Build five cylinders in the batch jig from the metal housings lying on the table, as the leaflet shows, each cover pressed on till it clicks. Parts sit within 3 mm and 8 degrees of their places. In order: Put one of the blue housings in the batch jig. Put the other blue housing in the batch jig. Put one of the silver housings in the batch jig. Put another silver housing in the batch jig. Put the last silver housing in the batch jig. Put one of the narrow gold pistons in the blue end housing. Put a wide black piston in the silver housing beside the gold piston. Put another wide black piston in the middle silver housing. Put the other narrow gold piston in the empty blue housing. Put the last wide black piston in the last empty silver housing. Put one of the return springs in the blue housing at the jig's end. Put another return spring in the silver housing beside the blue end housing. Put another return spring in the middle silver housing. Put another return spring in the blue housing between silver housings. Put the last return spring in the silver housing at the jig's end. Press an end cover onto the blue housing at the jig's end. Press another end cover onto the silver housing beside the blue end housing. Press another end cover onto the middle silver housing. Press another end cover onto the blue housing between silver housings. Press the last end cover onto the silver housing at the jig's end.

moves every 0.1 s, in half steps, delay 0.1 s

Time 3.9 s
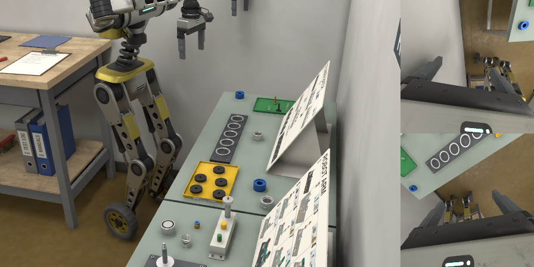C529 R497620627500600500446500416110e426576617 L554623785500600500446500416110e499542746

hold
B501500498
B502500493
B504500485
B507500478
B509500471
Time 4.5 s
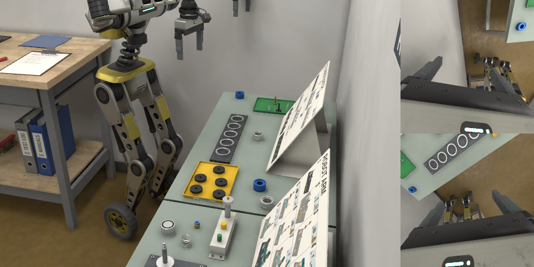C529 R494620625500600500443500418110e424576617 L557623781500600500443500418110e500542744

L501500499 B511500464
R499500499 L500500497 B513499457
B516499451
L500500497 B517499445
B519499440
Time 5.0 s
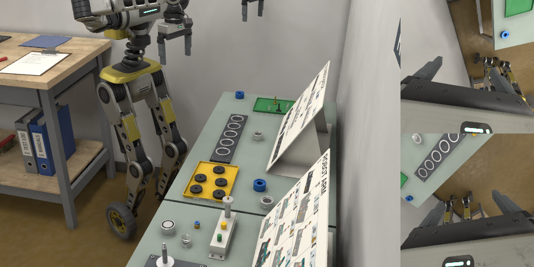C529 R481620611500600500431500428110e412576614 L567623755500600500431500428110e505543729

R497500500 B520499435
B521499431
B522498427
B524498424
L500500497 B525498421
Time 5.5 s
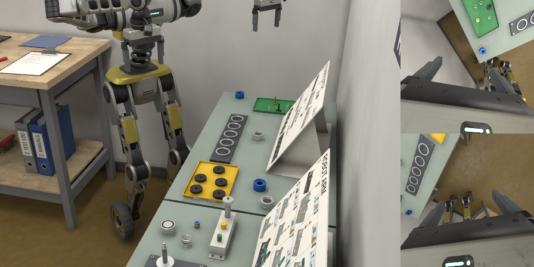C529 R455620593500600500415500448110e389576615 L576623710500600500414500448110e509543702

B525498419
B525498418
B525498417
B525498417
B525498418
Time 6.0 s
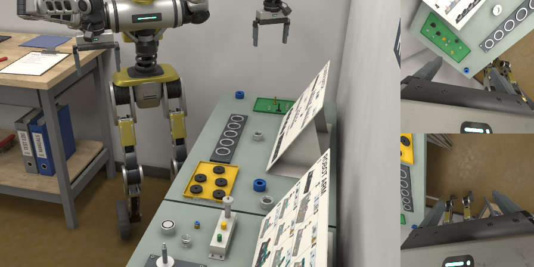C529 R419620582500600500403500477110e364576623 L570623656500600500403500477110e505543669

B525498419
B524499421
B523499424
B522499428
B521498432
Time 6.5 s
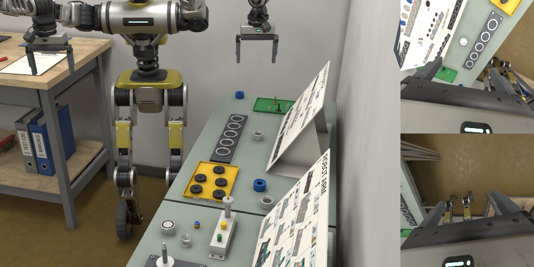C529 R383620583500600500400500507110e342576638 L549623608500600500400500507110e491543640

B520498436
R500500500 B519499440
L501500501 B517500446
B515500452
B513499458
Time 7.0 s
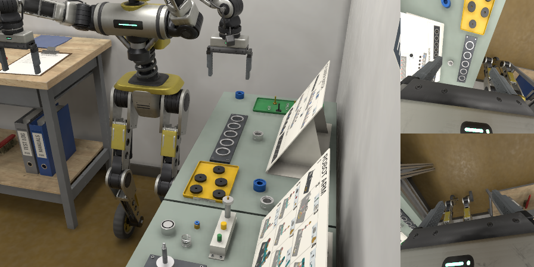C529 R357620590500600500405500530110e329576654 L524623576500600500405500530110e474543621

R500500500 L500498503 B511499464
B508500472
L501500501 B506500479
R503498500 B504500486
R501500499 L503500500 B502500493
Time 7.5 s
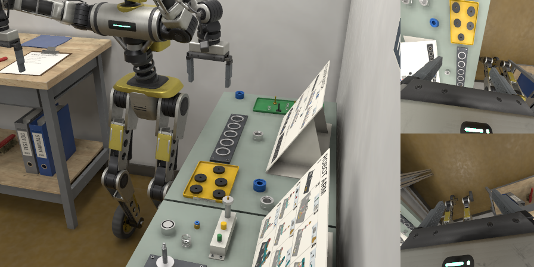C529 R345620596500600500409500540110e324576664 L510623564500600500409500541110e463543613

R501500499 B501500500
B502500507
B503500513
B505500519
B506500525
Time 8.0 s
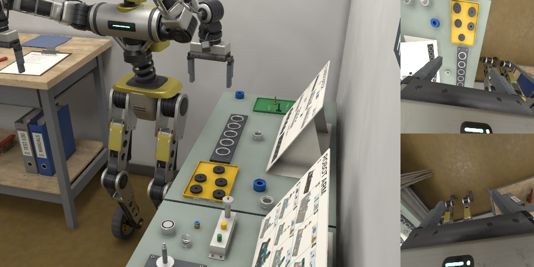C529 R346620593500600500408500539110e324576662 L512623564500600500408500539110e463543612

R501500499 L501500501 B508500531
B509501537
R501500499 B510501542
B511500547
B513500552
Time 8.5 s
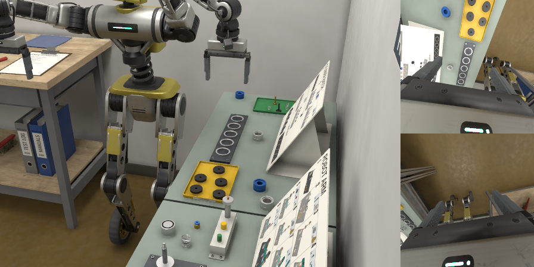C529 R358620576500600500403500526110e326576643 L526623570500600500403500526110e471542611

L500500500 B514501557
R501500499 B515501562
B516501566
B517501569
B517501573
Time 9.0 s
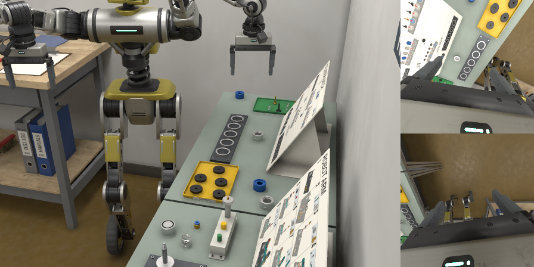C529 R383620551500600500400500502110e336576610 L547623585500600500400500503110e484542611

B518501576
L501500501 B519502578
B519502580
B520501582
R501500501 B520501583
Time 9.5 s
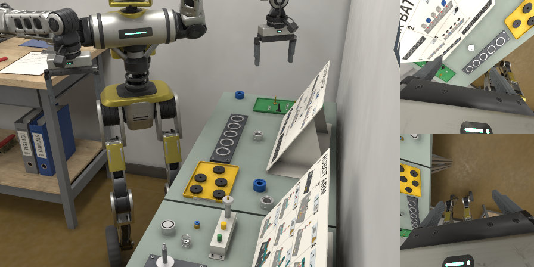C529 R421620529500600500404500473110e358576572 L568623610500600500404500473110e500542617

L499500501 B520502584
B520502584
B520501584
B520501584
B520502583
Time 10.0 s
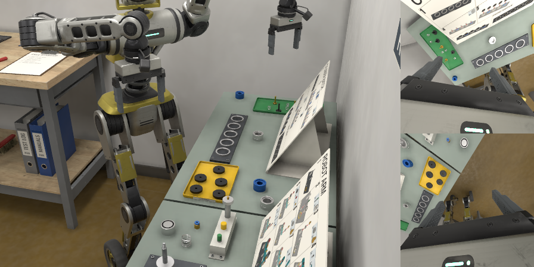C529 R468620520500600500417500444110e395576540 L582623643500600500417500444110e515542627

B520502581
B519501579
L500500500 B518501577
B518501574
B517501571
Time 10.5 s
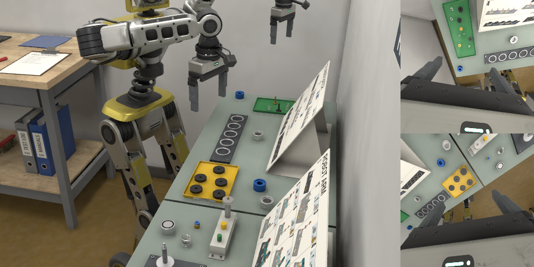C529 R513620525500600500438500421110e438576522 L584623677500600500438500422110e525542642

B516501567
B515501563
B515501559
L501500499 B513501555
B512501550
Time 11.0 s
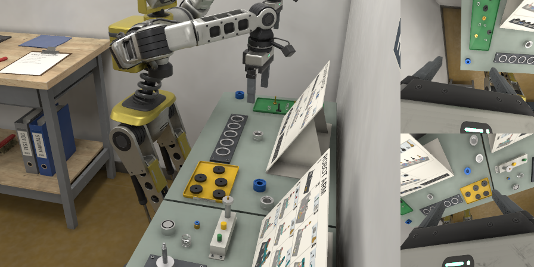C529 R547620538500600500459500409110e475576518 L579623703500600500459500409110e530542655

R499500499 B511500545
B510500539
B508500534
B506500528
R497498500 L500500500 B505500522
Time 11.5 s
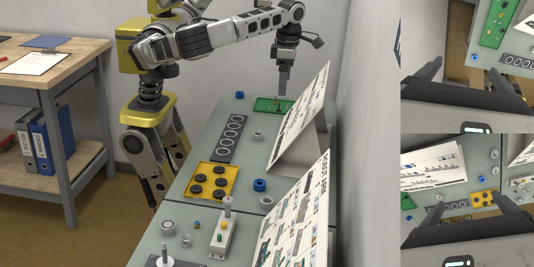C529 R566620551500600500474500404110e500576520 L573623719500600500473500404110e532542664

B504500516
L501500496 B503500510
hold
R499500499
hold
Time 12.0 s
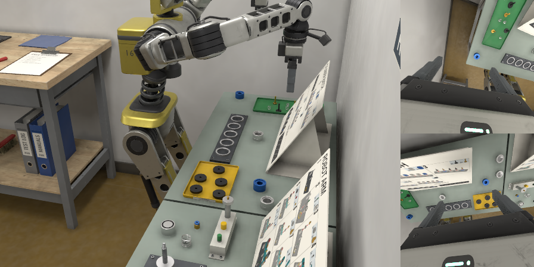C529 R571620555500600500478500403110e508576521 L571623722500600500477500403110e532543667

hold
hold
R487512502500504500500 L519520515514496502500
R472528507500508500500 L539540535530494505500
R457546509500512500500 L546552557544492507500
R444558512500516500500 L541556580556490507500
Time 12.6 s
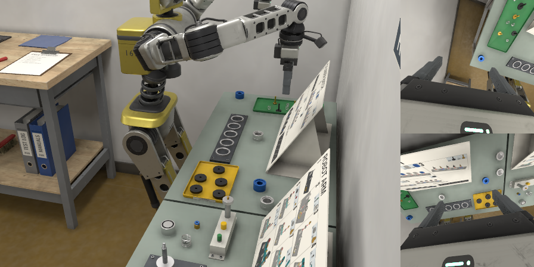C529 R567623555500600500475500403110e506577519 L575628726498599511480510403110e537548664

R437564513500520500500 L529554596564490506500e566598471
R436566515501520501500 L519550608570492506500
R434566514501520501500 L501538613571496505500
R434566514500520500500 L484522614573498506500
R434564514500520500500e471522482 L466494609573502506500
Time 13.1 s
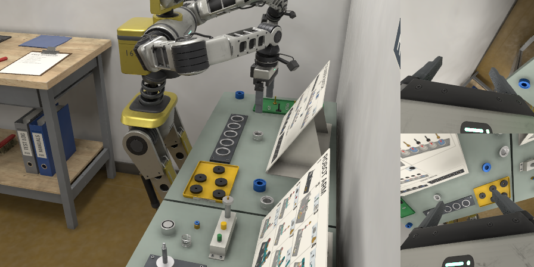C529 R551640559500600500458500409110e496584512 L581641752490576564485562423110e555576657

R434566514501518501500e472518486 L457470601573504506500
R436564512501518501500 L450436589571508505500
R440560513500518500500 L447406574571510505500
R451548510500514500500 L452378548572514503500
R466534508500510500500 L460362526571518505500
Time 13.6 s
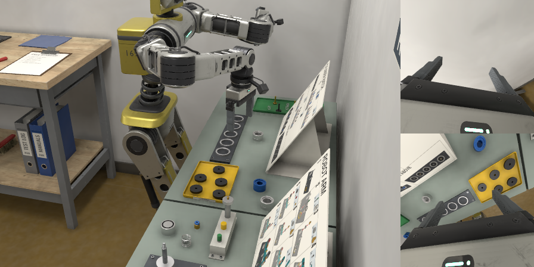C529 R533658563500600500442500418110e489590507 L570630778491520598479595479110e558612655

R483518504 L470348503570522506500
L478342486568524508500
L487342467568526508500
L495344452567526509500
L499350438566528511500
